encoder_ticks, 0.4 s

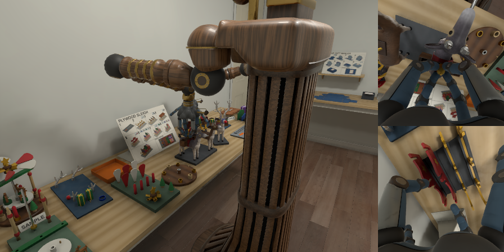R joints 64 84 -107 99 76 -67 -77, 693 -415 115, 13 1 -99, -43 90 -5, 86, tips 0 -53 179, 146 0 157, 0 52 179, -146 0 157. L joints 14 95 -111 126 82 -70 87, 418 -67 177, 0 0 -100, -90 44 0, 17, tips 0 18 179, 19 0 178, 0 -19 178, -18 0 178. Torso joints 384. Base. Camera -368 931 711, 58 -74 -35, -79 -61 -2
2774,3000,826,3171,2911,1281,1174,86,0,-53,179,146,0,157,0,52,179,-146,0,157,2202,3132,788,3478,2977,1249,3034,17,0,18,179,19,0,178,0,-19,178,-18,0,178,384,0,0,2048

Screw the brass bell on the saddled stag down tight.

2774,3002,828,3174,2914,1279,1174,87,0,-53,179,146,0,157,0,53,179,-146,0,157,2192,3162,771,3479,2993,1280,2544,3,0,10,175,9,2,172,1,-7,172,-8,0,172,381,0,0,2048
